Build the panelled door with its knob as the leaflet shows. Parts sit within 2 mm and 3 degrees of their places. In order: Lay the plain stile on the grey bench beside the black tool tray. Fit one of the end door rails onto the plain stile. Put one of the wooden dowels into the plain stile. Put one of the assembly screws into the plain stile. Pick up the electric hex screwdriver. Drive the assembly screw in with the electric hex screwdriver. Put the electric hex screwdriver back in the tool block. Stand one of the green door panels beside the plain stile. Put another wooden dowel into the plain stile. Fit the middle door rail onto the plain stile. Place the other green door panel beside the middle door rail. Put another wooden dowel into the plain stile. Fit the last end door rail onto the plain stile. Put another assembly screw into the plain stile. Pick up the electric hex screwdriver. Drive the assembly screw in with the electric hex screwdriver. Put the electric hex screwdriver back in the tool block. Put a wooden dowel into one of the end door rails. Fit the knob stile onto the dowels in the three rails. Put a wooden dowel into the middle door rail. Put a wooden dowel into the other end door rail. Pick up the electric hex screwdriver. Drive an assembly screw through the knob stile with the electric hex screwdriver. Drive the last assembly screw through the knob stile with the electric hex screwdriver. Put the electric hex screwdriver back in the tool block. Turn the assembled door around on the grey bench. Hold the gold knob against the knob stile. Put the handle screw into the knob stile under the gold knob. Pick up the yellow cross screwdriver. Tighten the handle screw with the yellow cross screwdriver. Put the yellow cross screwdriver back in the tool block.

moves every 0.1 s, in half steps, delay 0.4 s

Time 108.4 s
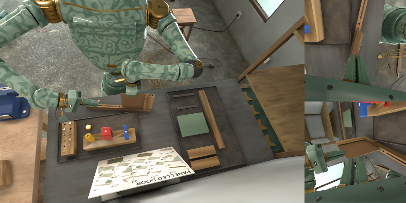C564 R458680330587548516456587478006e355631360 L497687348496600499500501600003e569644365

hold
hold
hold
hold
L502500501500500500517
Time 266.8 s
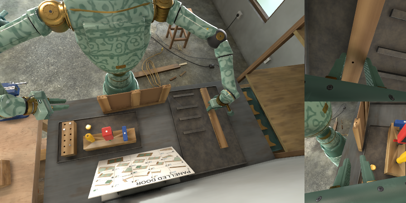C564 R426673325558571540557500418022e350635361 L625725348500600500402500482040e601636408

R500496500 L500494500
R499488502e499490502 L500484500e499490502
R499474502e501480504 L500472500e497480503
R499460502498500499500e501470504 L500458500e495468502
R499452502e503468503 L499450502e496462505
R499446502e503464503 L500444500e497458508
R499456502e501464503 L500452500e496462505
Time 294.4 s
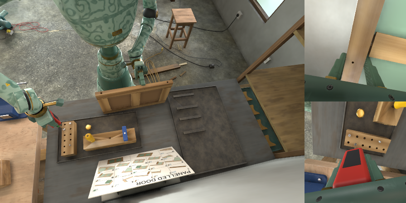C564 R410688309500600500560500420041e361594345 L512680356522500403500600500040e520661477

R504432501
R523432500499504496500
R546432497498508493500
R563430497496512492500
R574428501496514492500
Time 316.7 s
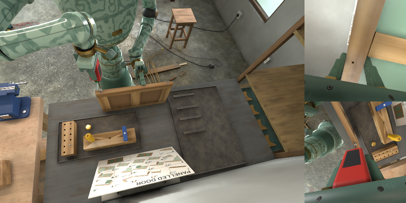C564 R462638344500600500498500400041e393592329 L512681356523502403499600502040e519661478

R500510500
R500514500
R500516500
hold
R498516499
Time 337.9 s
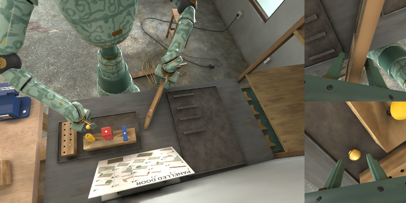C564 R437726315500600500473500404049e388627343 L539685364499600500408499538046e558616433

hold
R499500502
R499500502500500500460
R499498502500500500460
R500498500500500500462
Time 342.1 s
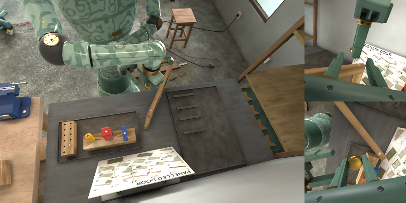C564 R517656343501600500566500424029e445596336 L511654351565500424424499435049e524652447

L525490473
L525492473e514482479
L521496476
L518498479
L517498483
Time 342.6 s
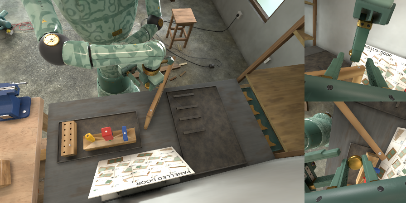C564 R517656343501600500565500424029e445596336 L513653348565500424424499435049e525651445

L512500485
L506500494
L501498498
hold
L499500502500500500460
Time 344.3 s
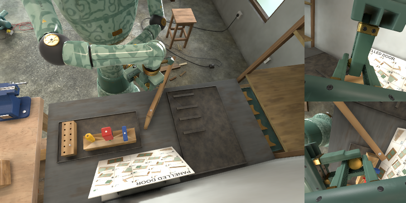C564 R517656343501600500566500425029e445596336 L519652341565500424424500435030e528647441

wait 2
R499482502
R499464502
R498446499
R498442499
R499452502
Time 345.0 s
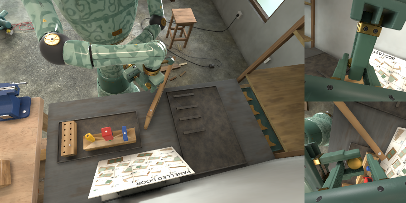C564 R517656343500600500566500424049e446596336 L519652341565500424424500435030e528647440

R499470502
R500486500
R500494500
hold
hold
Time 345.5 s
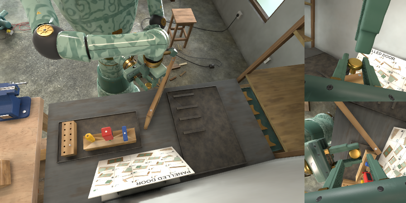C564 R517643343500600500566500425049e445589335 L519652341565499424424500435030e528647440

R483508488503508503500e485516495 L494518517504502506500
R462518469504514506500e471518487 L492540535510506514500
R437530452506520508500 L511554553519512530500
R417536441506524508472 L537554562527516548500
R404540436502524507500 L570538555530514560500
R398540434498520506500 L593516538526506564500e592468556
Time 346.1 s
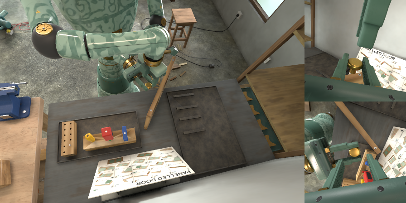C564 R516643342499600501564501423049e445588335 L519654342564501423423500436030e528648442

R394540434495518502500 L603498514523500566500
R393540436494516500500 L603492497523494566500
R392544440492516497500 L587498482523492566500
R393544443491514497500 L566510477525490566500
R394546445491514497500 L535530474530490564500
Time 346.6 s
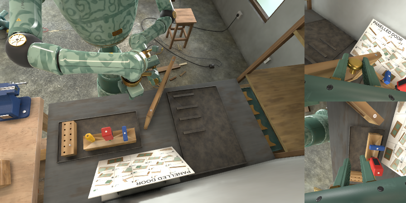C564 R494652327494600504548506412021e426593329 L532665355546543422421479442030e546647459

R396550448493514495500 L507548475533492561500
R396558448493514495500 L480564480534494555500
R399562449493514495500 L462566486532496546500
R402566452494516494500 L464552493525498532500
R406572454496518494500 L475530498517500519500
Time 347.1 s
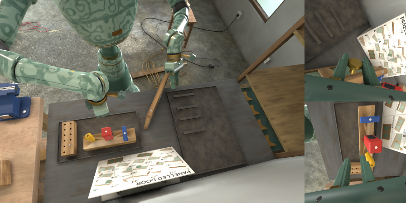C564 R467664311496600498535499406021e399597329 L552668351514578439447454429030e559635455

R413582458498520495500 L487514500
R421590461499522496500
R430598464503526497500 L499500502500500500500
R441602470506528500500
R458596476508526501500
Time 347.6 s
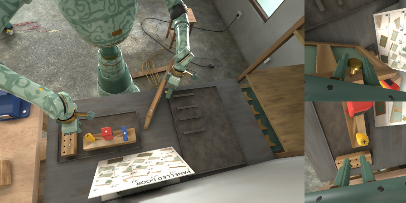C564 R440681298501600493521493402021e381601335 L545682347485590460466457416030e553632442

R472582484508522501500
R484554492506516502500
R492530497504508501500
R498512499
R500504500
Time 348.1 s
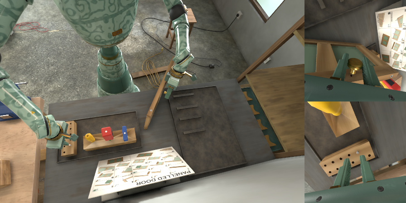C564 R423706289501600497498497400021e383612337 L545683347485591461466458416030e553632441

L500500500
hold
hold
hold
R502498501 L499498502
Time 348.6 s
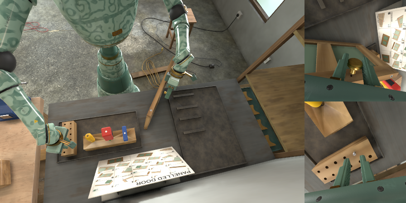C564 R420715287500600500491500400021e389618338 L545683347485591461466458416030e553632441

hold
L501498503
hold
hold
hold
R502512501 L493500502
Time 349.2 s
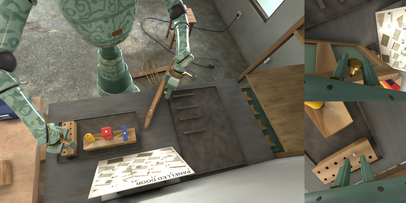C564 R420715287500600500491500400021e389618338 L545683347485591461466458416030e553632441

R506522502 L489500502
R506526502 L489502502
R502524501 L489502502499500497500
R499520502 L488502504
R499516502500502500478 L488502504
R499510502 L488502504
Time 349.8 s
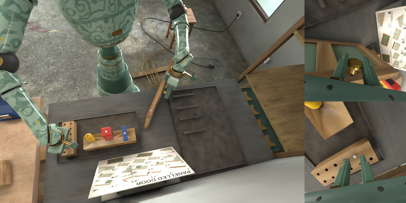C564 R421718287500600500491500400021e392621338 L544683347485591461466458416030e553633442

L489502502
L493500502
hold
hold
hold
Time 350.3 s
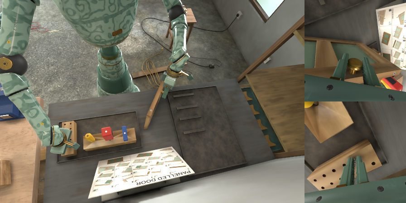C564 R421722287500600500490500401006e395623339 L541684348486591460466458416030e552634443

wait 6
L498498499
hold
hold
hold
R500482500
R500460500
R498438499
R501430504499498497500
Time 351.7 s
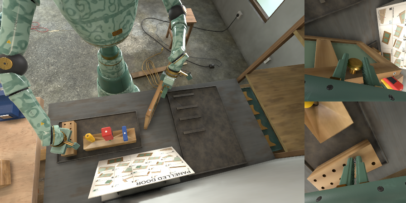C564 R421722287500600500490500401006e395623339 L540684348486591460466458416030e552634443

R510438527498490487500
R521450554499482472500
R540458584504484453500
R559460602512490438500
R573458605521498435500
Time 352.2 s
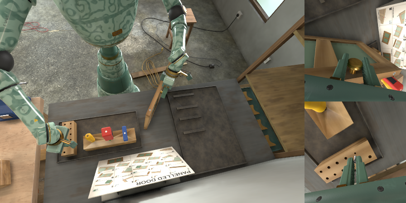C564 R421711288501600500491500400006e387615337 L540684348486591460466458416030e552634443

R582456597527508435500
R589456589532516439500
R591458579535522443500
R593458574539524446500
R593460567542526447500
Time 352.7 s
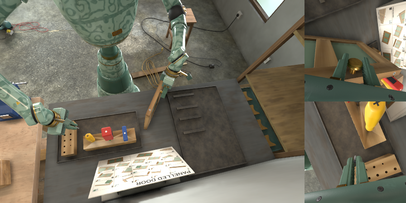C564 R433699309541591507502507400006e367607344 L540684348486591460466458416030e552634443

R595462562544528450500
R594464557544530454500 L500500500
R596466553545530457500
R597468550549530458500
R598474546550532461500
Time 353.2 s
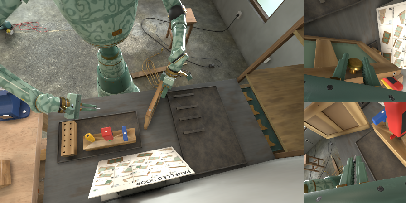C564 R457688329581555519495540408006e364614350 L540684348486591460466458416030e552634443

R599478544549532464500
R600484542550532467500
R603492539553534470500
R604500535556534475500
R605508533557534482500
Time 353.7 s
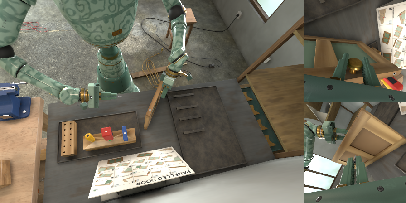C564 R483680343599513509496576436006e371637363 L540684348486591461466458416030e552634443

R595516530554532492500
R584520526546528497500
R559518519534518500500
R536512513521510501500
R515506505510506501500
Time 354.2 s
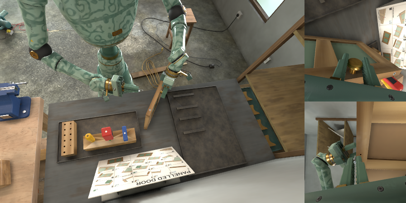C564 R510678352597490480505598479006e392659388 L540684348486591461466458416030e552634443

R504502501
hold
hold
R506494500498498499500
R511492500
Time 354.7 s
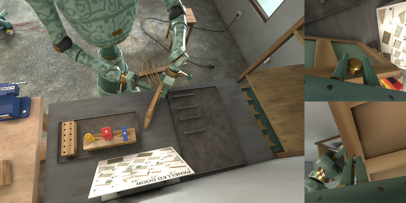C564 R523682356593497463505600505006e408663404 L540684348486591460466458416030e552634443

R511494498
R509496499
R504498499
hold
hold
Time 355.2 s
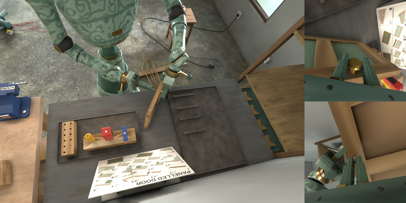C564 R524681356593497463505600505006e409663403 L540684348486591460466458416030e552634443

hold
hold
R498500499
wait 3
R499498502501500498500
R499498504
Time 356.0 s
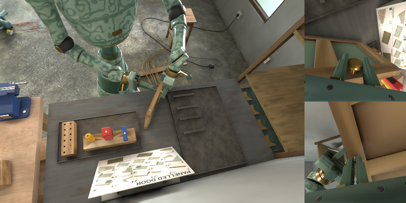C564 R526681356593497463505600505006e410663403 L540684348486591460466458416030e552634443

R501498503
R506498500
R510498497
R510500497
R508500496
R508498496
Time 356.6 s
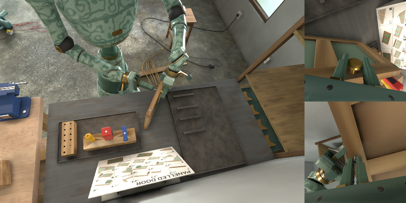C564 R526681356593496463506600505006e410663403 L540684348486591460466458416030e552634443

R508498496
R510500497
R510500497
R510498497
R509498499
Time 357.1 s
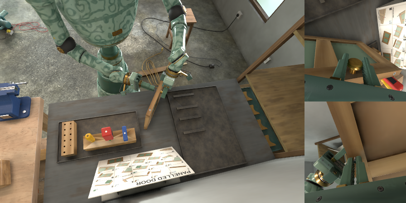C564 R528680355593496463506600505006e413662402 L540684348486591460466458416030e552634443

R509498499
R507498498
R505498498 L496498501500500500500
R497500501 L497500501
hold
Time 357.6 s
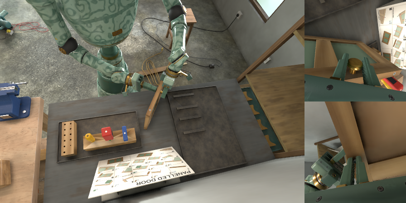C564 R530680354593496463506600505006e415662401 L540684348486591461466458416030e552634443

hold
hold
hold
hold
R503498499 L499496502
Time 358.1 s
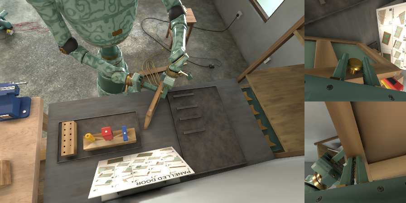C564 R531680354593496463506600505006e415662401 L540684348486591460466458416030e552634443

R505498498507500498500
R504498499544498484500 L499496502
R503500499582498468500
R503498499602496458500
R503498499607496456500
R502498501608496458500
R500498500607496457500
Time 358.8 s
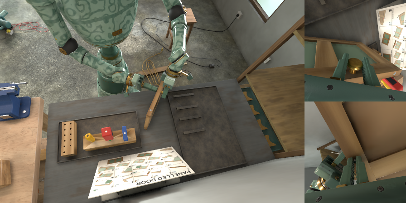C564 R531680354593497463514596525006e415662401 L541684348486591460466458416030e552634443

R502498501607496457500
R502498501607496457500
R500498500607496457500
R500498500605496455500
R502498501605496457500
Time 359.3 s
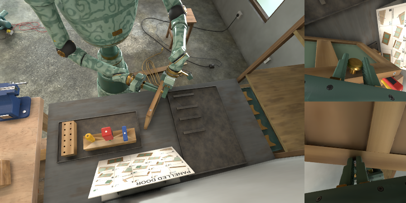C564 R531681354593497463537524590006e414662396 L541684348486591460466458416030e552634443

R502498501599496461500e497490456
R502498501563496474500
R502498501523498489500
hold
hold
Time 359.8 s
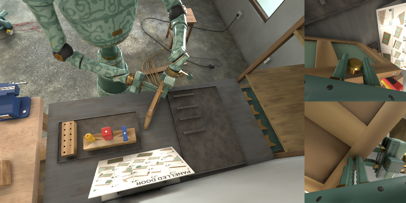C564 R531681354593498463524428565006e413661389 L541684348486591461465458416030e552634443

R497496503
R494496504
R494496504
hold
hold
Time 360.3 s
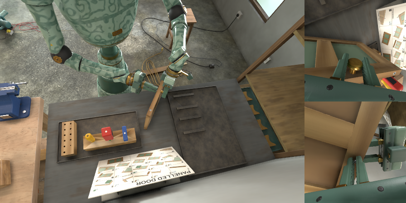C564 R531681354593498463518415550006e412660384 L541684348486591460466458416030e552634443

R499498504
R501498503496500499518
hold
hold
hold
hold
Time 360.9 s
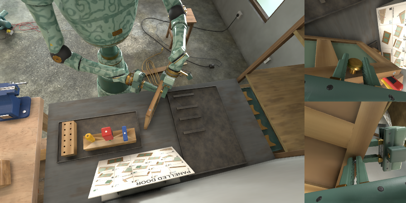C564 R531681354593498463518415550006e411660385 L540683348485591461465458416030e552634443

hold
R482500508
R461498514
R445490510496496499500
R437476497489492496500
R434454472477486494500
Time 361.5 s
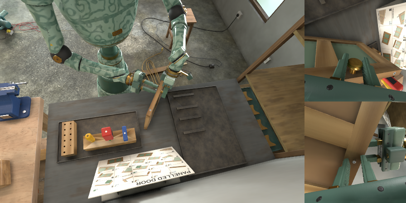C564 R531680355593497463517416551024e412660385 L541684348486591460466458416030e552634443

R433434450466480494500
R433424438455476495500
R430426435448474496526
R431434437442472501500
R433444438437472503500
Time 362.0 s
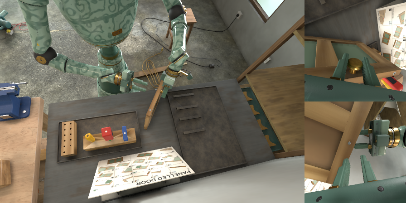C564 R515674353595491471511422561024e397657379 L541684348486591460466458416030e552634443

R439456444436474507500
R444468448435474509500
R449478454437474509500
R452486457437472509500
R456492463439472510500
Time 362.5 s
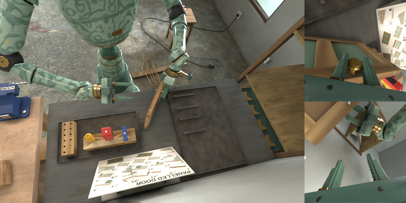C564 R497657336599485500493461592050e382633351 L541684348486591460466458416030e552634443

R460498464438472512500
R463504468440470513500
R464510470440468513500
R465514473443466511500
R465518473443464511500
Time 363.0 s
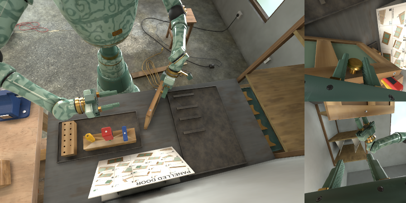C564 R484653325596502529471514595050e378616341 L541684348486591460466458416030e552634443

R467520473445462512500
R469522474445460512500
R470524477447460511500
R470526477449458512500
R470528477449456512500
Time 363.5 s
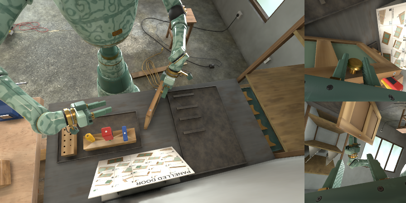C564 R475656317582532547443553563050e382608336 L541684348486591460466458416030e552634443

R470530477449456512500
R471530475451454512500
R473530475453452513500
R473530475455452514500
R473532475455452514500
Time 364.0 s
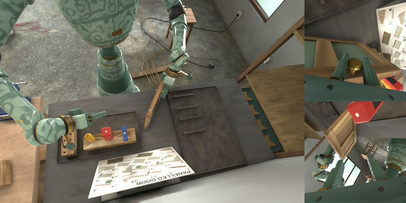C564 R467663310558563552423564508050e389603332 L541684348486591460466458416030e552634443

R473532473455452514500
R473532473455450514500
R475532474457450514500
R477530475458450517500
R478528473460454516500
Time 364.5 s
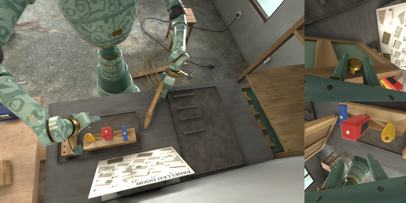C564 R459672303529588538427546450050e395598330 L541684348486591460466458416030e552634443

R481524476465460515500e503488499
R485516484475472510500e503490497
R493508491485482505500
R495504496492492504500
hold
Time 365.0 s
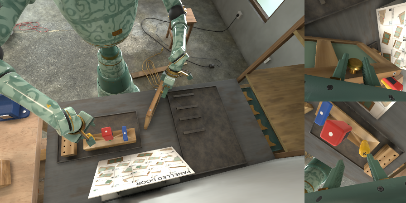C564 R453680296505599509455511411050e397596329 L541684348486591460466458416030e552634443

hold
R497518497
R494538494
R493556495
R498566499
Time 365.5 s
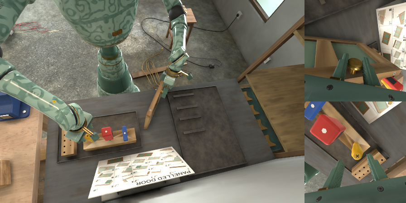C564 R452682294500600499465499406050e397594328 L541684348486591460466458416030e552634443

R499572502501500498500
R499570502
R500556500
R500538500
R500518500
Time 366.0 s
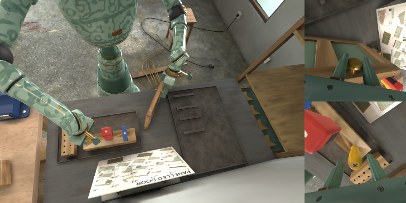C564 R451695293500600500465500406050e401601329 L541684348486591461466458416030e552634443

R499506502
R499500502
R499498502500500500460
R500498500500500500460
R500498500500500500460
